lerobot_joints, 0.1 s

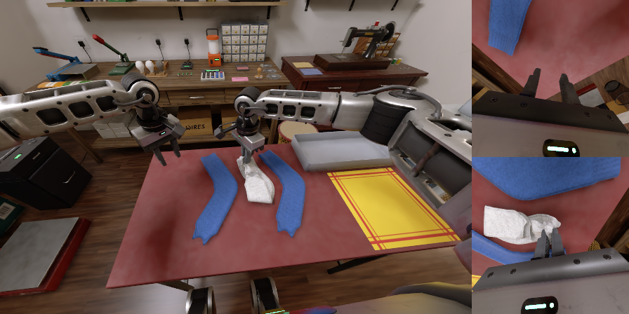R joints 82 24 -93 82 -95 85 -56, 485 -94 53, -3 -2 -100, 91 42 -4, 6. L joints 87 36 -91 92 -92 87 -84, 477 149 102, 0 0 -100, -63 78 0, 39. Torso joints 384. Base. Camera 119 -10 458, 68 -9 -73, -13 -99 0
{"right_j1.pos": 82.2, "right_j2.pos": 23.9, "right_j3.pos": -93.0, "right_j4.pos": 82.3, "right_j5.pos": -95.3, "right_j6.pos": 84.8, "right_j7.pos": -56.1, "right_grip.pos": 6, "left_j1.pos": 87.3, "left_j2.pos": 35.5, "left_j3.pos": -91.3, "left_j4.pos": 92.3, "left_j5.pos": -92.3, "left_j6.pos": 87.3, "left_j7.pos": -84.1, "left_grip.pos": 35, "t1.pos": 384.3, "forward.pos": 0.0, "left.pos": 0.0, "turn_left.pos": 0.0}

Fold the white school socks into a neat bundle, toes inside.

{"right_j1.pos": 82.5, "right_j2.pos": 25.4, "right_j3.pos": -92.9, "right_j4.pos": 85.4, "right_j5.pos": -96.0, "right_j6.pos": 84.2, "right_j7.pos": -53.7, "right_grip.pos": 5, "left_j1.pos": 87.3, "left_j2.pos": 35.6, "left_j3.pos": -91.3, "left_j4.pos": 92.4, "left_j5.pos": -92.3, "left_j6.pos": 87.3, "left_j7.pos": -84.0, "left_grip.pos": 35, "t1.pos": 384.4, "forward.pos": 0.0, "left.pos": 0.0, "turn_left.pos": 0.0}
